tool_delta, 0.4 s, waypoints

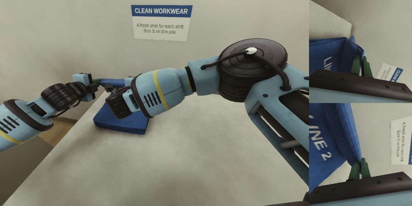R -67 293 437, 16 30 94, 5 -95 30, 7. L -277 298 472, 15 31 94, 6 -95 30, 7. Base. Head -6 43. Camera 487, 0 68 73, 100 0 0

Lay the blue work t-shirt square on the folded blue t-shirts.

R496397440517499500497 L496397440517500500498 B500500500 E501500
